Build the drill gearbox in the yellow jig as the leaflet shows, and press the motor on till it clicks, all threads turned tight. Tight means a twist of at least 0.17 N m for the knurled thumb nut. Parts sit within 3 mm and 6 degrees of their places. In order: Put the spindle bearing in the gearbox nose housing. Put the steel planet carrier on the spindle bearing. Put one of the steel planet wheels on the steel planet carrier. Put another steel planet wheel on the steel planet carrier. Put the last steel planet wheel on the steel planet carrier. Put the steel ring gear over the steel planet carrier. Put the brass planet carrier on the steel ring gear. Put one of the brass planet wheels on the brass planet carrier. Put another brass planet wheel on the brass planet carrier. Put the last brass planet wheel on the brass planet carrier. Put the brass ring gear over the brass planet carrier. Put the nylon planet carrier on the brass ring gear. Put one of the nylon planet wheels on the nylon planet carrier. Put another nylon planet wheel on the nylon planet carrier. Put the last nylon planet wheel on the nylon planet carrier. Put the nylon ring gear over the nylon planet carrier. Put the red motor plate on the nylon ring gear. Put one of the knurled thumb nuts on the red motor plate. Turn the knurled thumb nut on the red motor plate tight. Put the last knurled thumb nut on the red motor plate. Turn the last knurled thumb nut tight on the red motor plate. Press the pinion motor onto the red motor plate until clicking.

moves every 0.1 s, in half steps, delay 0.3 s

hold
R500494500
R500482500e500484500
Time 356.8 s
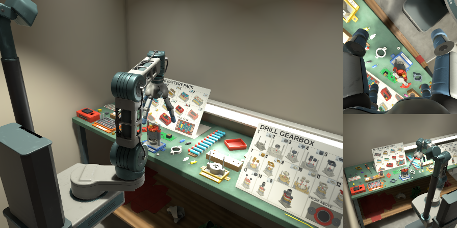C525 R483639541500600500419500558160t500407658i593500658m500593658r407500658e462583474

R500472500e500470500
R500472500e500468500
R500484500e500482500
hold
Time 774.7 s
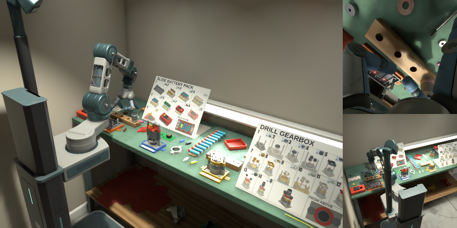C525 R425686654482598488580508440022t500479627i624500638m500520627r376500638e414582607

R524482504517414491500
R527494510515416489500
R532512525513418489500
R539528535509424491500
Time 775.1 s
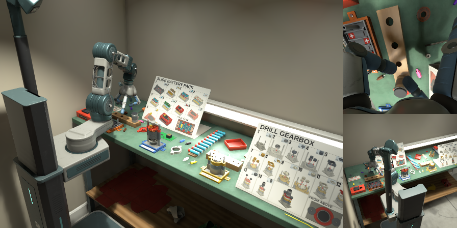C525 R431680654491599494600509499022t500479627i624500638m500520627r376500638e415580599

R541538537504442494500
R533540535502462496500
R524534528500478498500
R516526521500488500500
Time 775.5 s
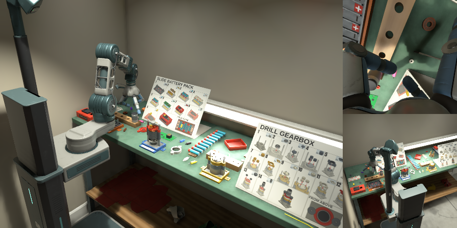C525 R439683659499600499585501553022t500479627i624500638m500520627r376500638e419581600

R511514511
hold
R500498498502500498500
hold
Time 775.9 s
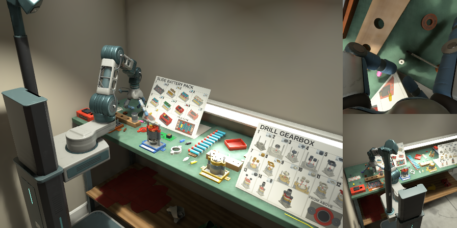C525 R443690665500600499576501565022t500479627i624500638m500520627r376500638e423585608

R500500500500500500500
hold
hold
R506512500
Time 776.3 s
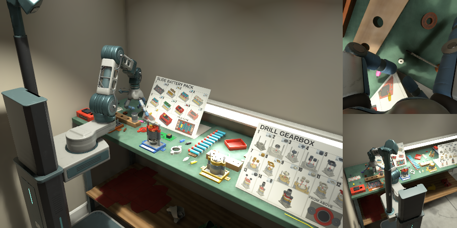C525 R444690665501600500576499565022t500479627i624500638m500520627r376500638e423585608

R510526503500502500500
R514544505
R510552503500502500500
R506546502
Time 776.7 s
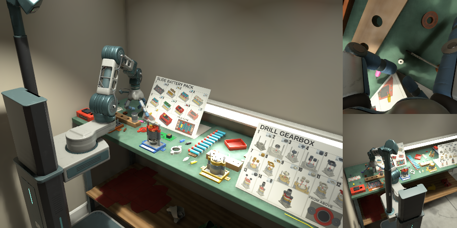C525 R444692665500600500576500565022t500479627i624500638m500520627r376500638e424586609

R502534500
R500526500
R500524500
R500520500
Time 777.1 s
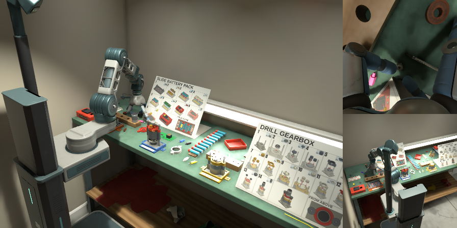C525 R446701666500600500577500564022t500479627i624500638m500520627r376500638e426589614

R500516498i501500499r499500499
R500516500
hold
hold
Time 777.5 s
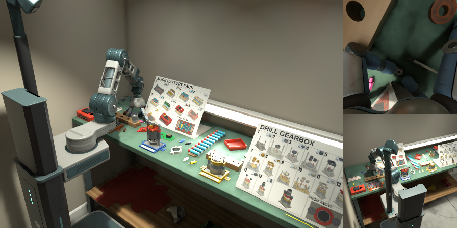C525 R446704666500600500577500564022t500479627i625500637m500520627r375500637e427591616

hold
hold
Rt500505500i498500502m500495500r502500502
hold
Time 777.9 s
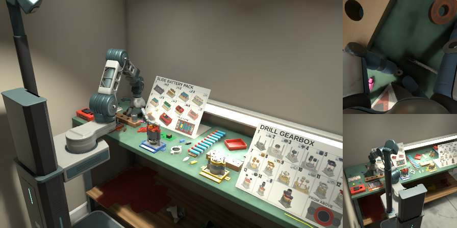C525 R446705666500600500577500564022t500479627i626500636m500520627r374500636e427591616

Rt500505500m500495500
Rt500505500m500495500
Rt500505500m500495500
Rt500505500m500495500
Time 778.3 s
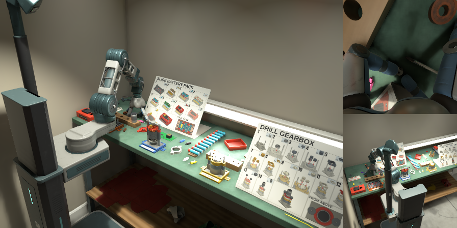C525 R446705666500600500577500564014t500483628i626500637m500517627r374500636e427591616

Rt500505500m500495500
Rt500501499m500499499
Rt500501497i497500503m500497496r504500503
R500516498t500502497i493500506m500496496r507500507
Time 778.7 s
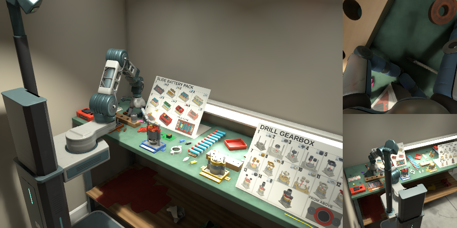C525 R446705666500600500577500564005t500488629i625500637m500512629r374500636e427591616

R500512498r506500506
R500506498
R500498498r507500506
R498490498r507500507
R496482498
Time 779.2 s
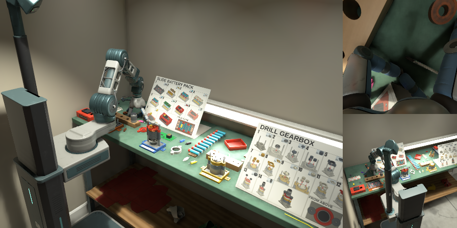C525 R446705666500600500577500564005t500488628i625500637m500512628r374500636e427591616

R492470499i493500505r507500506
R490456499i493500505r507500505
R488442499i493500505r506500505
R488442499i493500505r505500504
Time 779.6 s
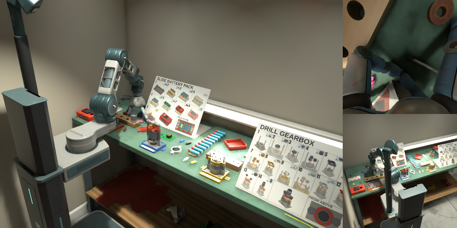C525 R446702666500600500577500564005t500488628i620500641m500512628r380500642e427590615

R492464499i494500504r506500504
Ri494500504r502500501
Ri494500504
Ri495500503r502500501
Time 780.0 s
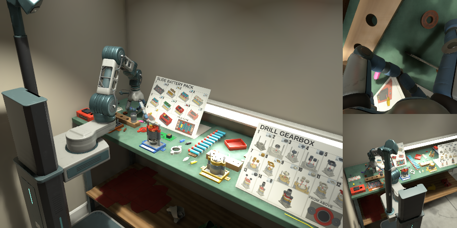C525 R444692666500600500577500564005t500488628i612500647m500512628r387500648e423586609

Ri495500503r505500503
R495492492
R488482479
R477468460r503500502
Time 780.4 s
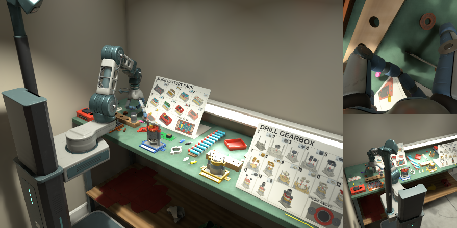C525 R443690665500600500577500564005t500488628i605500652m500512628r390500649e423585609

R474458446
R490452429
R515454417500498500500
R545462411
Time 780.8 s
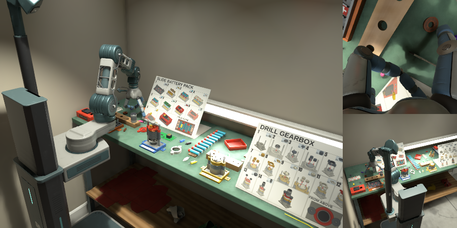C525 R441687661500600500577500564005t500488628i602500653m500512628r395500652e421583603

R567474415498496502500
R579482418498494502500
R582484420498494500500
R582484420498494500500
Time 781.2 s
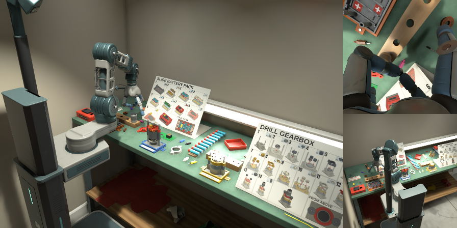C525 R443677645501600501576499565005t500488628i602500653m500512628r396500653e419578586

R580484422498494500500
R580486422498494500500
R580488420500494500500
R580490420500492500500
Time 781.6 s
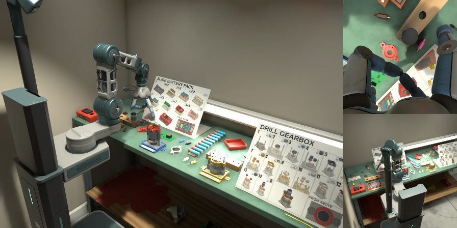C525 R459674628500600500573500569005t500488628i602500653m500512628r396500653e423577574

R579490418500490498500
R579492418498490498500
R577492418498490500500
R577494418498490500500
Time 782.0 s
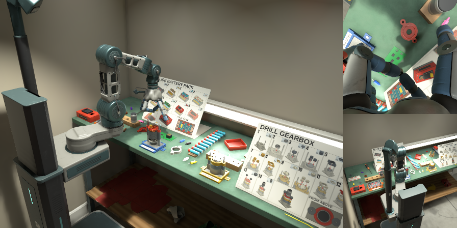C525 R476671612500600500569500572005t500488628i602500653m500512628r396500653e428577567

R577496416500490500500
R575496416500488498500
R575498414500486498500
R573500413498486498500
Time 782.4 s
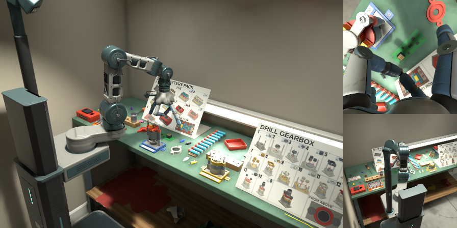C525 R493669594500600500563500578005t500488628i602500653m500512628r396500653e435578561

R571502413498486500500
R571502413500484500500
R571502411500484498500
R569502409500484498500
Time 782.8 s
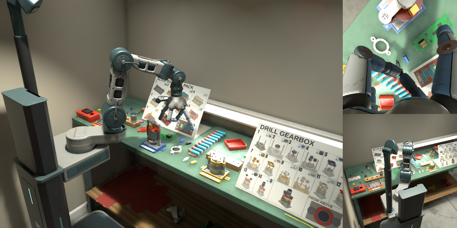C525 R509669576500600500555500583005t500488628i602500653m500512628r396500653e444579555

R567504409500482498500
R567504409500482498500
R567504409498482498500
R565504409498480500500
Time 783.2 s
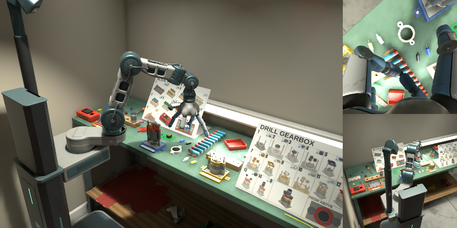C525 R523669558500600500545500589005t500488628i602500653m500512628r396500653e456582548

R565504409500480500500
R563504409500480498500
R561502414500480498500
R554500426498482498500
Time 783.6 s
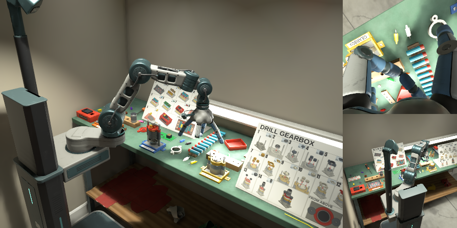C525 R538670539500600500532500595005t500488628i602500653m500512628r396500653e468588539

R547500437498484498500
R536500453500488498500
R525500464500490498500
R516516479
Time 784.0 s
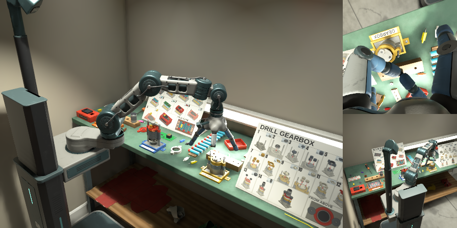C525 R550671521499600500518500598005t500488628i602500653m500512628r396500653e479599530

R508540495
R502544500
R500530502
R500514500
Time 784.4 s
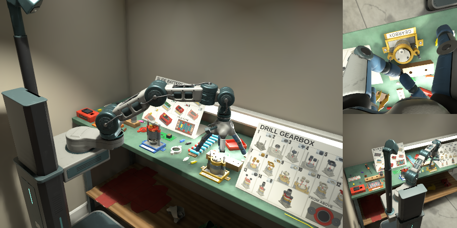C525 R556672513500600500511500599005t500488628i602500653m500512628r396500653e485608525

hold
hold
hold
hold
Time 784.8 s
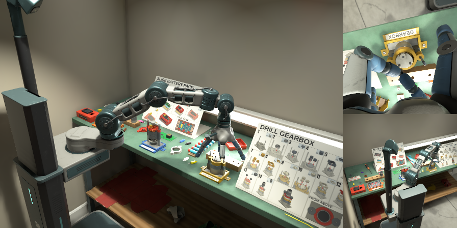C525 R556679513500600500511500599005t500488628i602500653m500512628r396500653e485608525

R498506500
R498512500
R498514500
R498512500
R500508500
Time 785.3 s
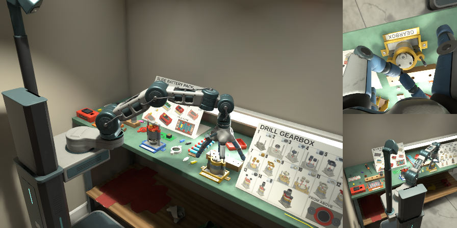C525 R556679513500600500511500599005t500488628i602500653m500512628r396500653e485608525

R500508500
R500508500
R500506500
R500504500
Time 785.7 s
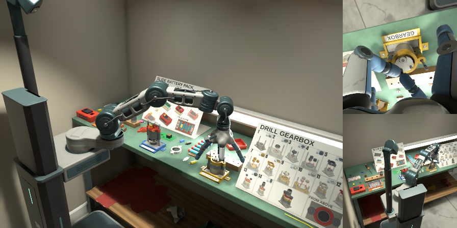C525 R556682512500600500511500599005t500488628i602500653m500512628r396500653e485608525

R500504500
R500504500
hold
R502502500
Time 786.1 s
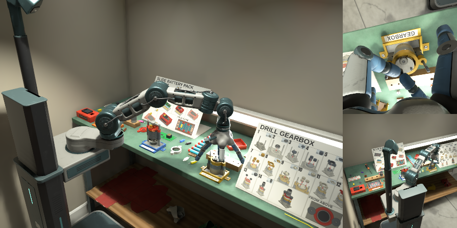C525 R556683512500600500511500599005t500488628i602500653m500512628r396500653e485609525

hold
hold
hold
Rt500501499m500498498
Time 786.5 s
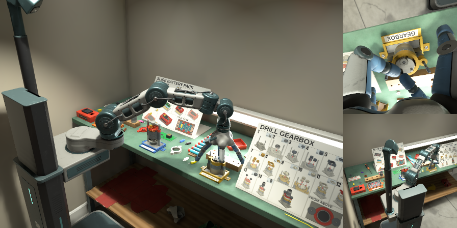C525 R556684512500600500511500599005t500488628i602500653m500512628r396500653e486609525

Rt500500499m500500499
Rt500498500m500502500
Rt500495500m500505500
Rt500492500i506500496m500508500r494500496
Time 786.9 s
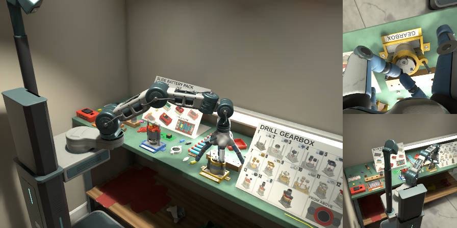C525 R556684512500600500511500599005t500488628i602500653m500512628r396500653e486609525

Ri513500492r488500492
Ri517500489r485500489
Ri514500490r487500490
R498496500i510500492r490500492
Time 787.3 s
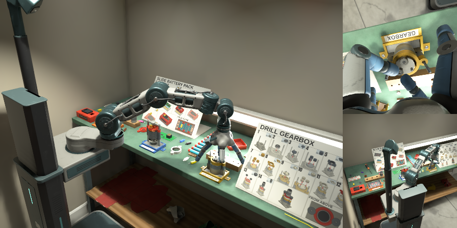C525 R556684512500600500511500599014t500483627i603500653m500517628r395500653e486609525

R498492500
R500484500i503500497
R500476500i502500498r499500499
R500462500r499500499
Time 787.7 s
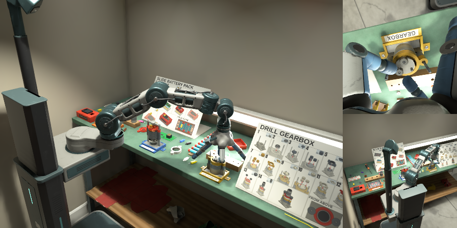C525 R556684512500600500511500599022t500480627i620500641m500520628r380500641e485609525

R500446500
R500450500
R500474502
hold
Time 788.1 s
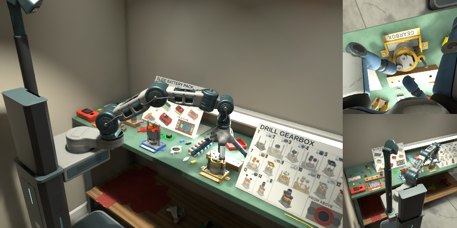C525 R556679512500600500511500599022t500480627i624500639m500520628r376500639e485608525

hold
hold
R489498513500508500500t500499500m500501500
R480496530500516500500
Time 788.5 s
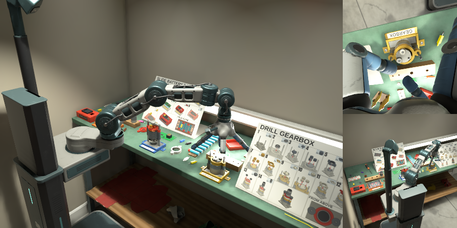C525 R556672512501600500511500599022t500480627i624500638m500520628r376500638e485608525

R470494550500524500500
R463492561500532500500
R458486575500540500500e459450537
R453480587500544500500
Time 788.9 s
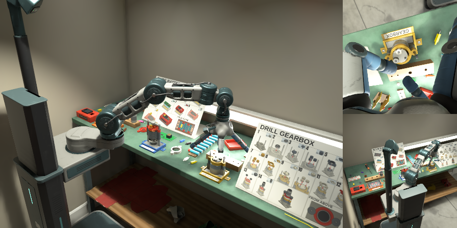C525 R554672515500600500516500599023t500479627i624500638m500521628r376500638e483604527

R453478591500546502500
R457476593502546502500
R463472593502548502500
R465466592500548500500
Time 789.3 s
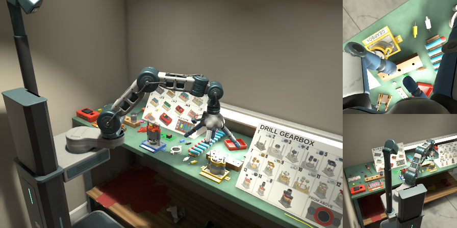C525 R546669530501600500542500591024t500479627i624500638m500521628r376500638e474594535

R469464588500546500500
R474462582502544502500
R481464567502538502500
R488466555500532502500
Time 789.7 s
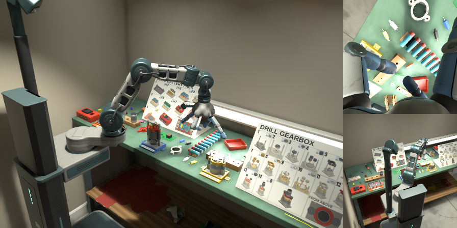C525 R537664550501600500571500571024t500479627i624500638m500521628r376500638e466587546

R493470542500524500500
R496476528500516500500
R497486512502508500500
hold
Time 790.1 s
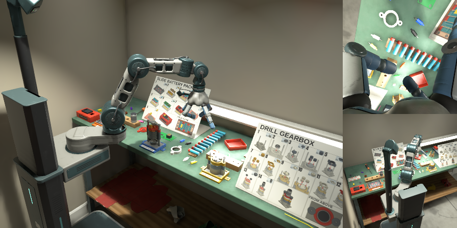C525 R533656564500600500588500548024t500479627i624500638m500521628r376500638e462585554

hold
hold
B497500500
B489500500
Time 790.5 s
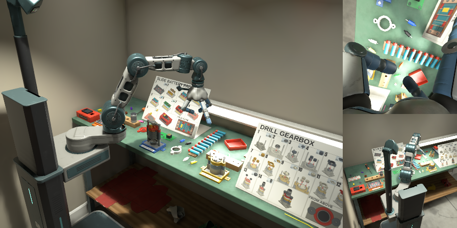C525 R532653568501600500591499541024t500479627i624500638m500521628r376500638e461585556

B477500500
R498498496500500500500 B465500500
B455500500
B447500500
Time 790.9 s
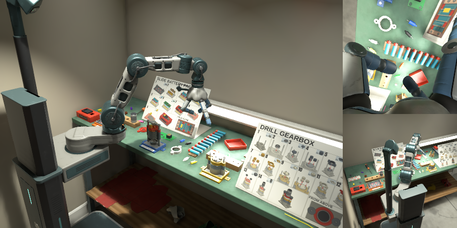C525 R531653567500600500591500541024t500479627i624500638m500521628r376500638e460585554

B441500499
B438500499
B437500499
B438500500
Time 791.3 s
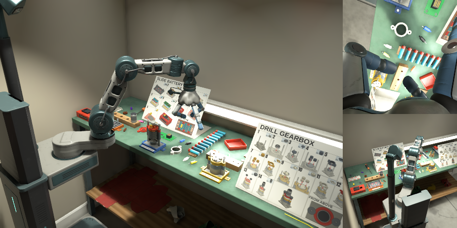C525 R521653555500600500591500541024t500479627i624500638m500521628r376500638e448585540

B442500500
B448500500
B456500500
B466500500
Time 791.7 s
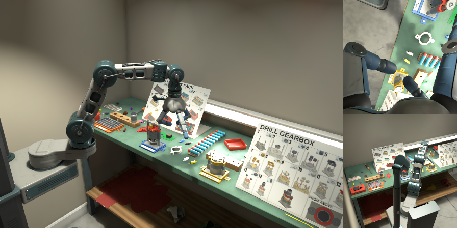C525 R503653533500600500591500541024t500479627i624500638m500521628r376500638e430585519

B478500500
B490500499
B498500496
B501500488
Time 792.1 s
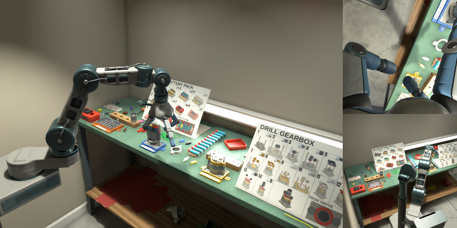C525 R488653515500600500591499541024t500479627i624500638m500521628r376500638e417585504

B501500478
B500500468
R500500496 B500500459
B500500451
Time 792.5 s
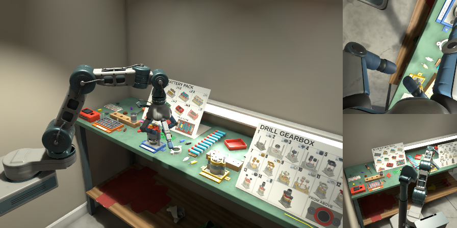C525 R487653512500600500592500540024t500479627i624500638m500521628r376500638e416585501

B500500443
B500500437
B500500432
R500500498 B500500427
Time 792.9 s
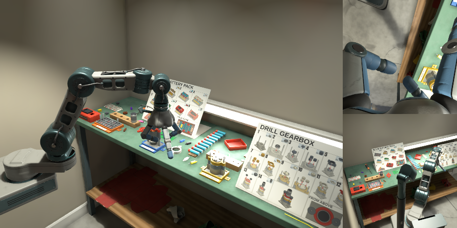C525 R490653493500600500596500529024t500479627i624500638m500521628r376500638e418585491

B500500423
R499500498500502500500 B500500421
B500500420
B500500420
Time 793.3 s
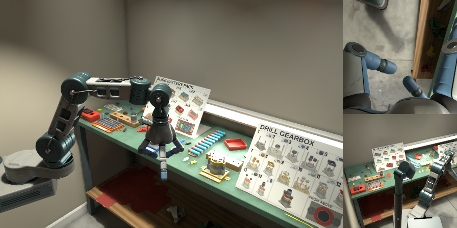C525 R489653461500600500600500508024t500479627i624500638m500521628r376500638e418585473

B500500421
B500500424
B500500428
B500500433
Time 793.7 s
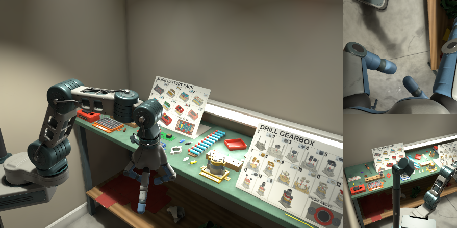C525 R480653423500600500599500483024t500479627i624500638m500521628r376500638e414585453

B500500439
R501498501 B500500446
B500500454
R501500501 B500500462
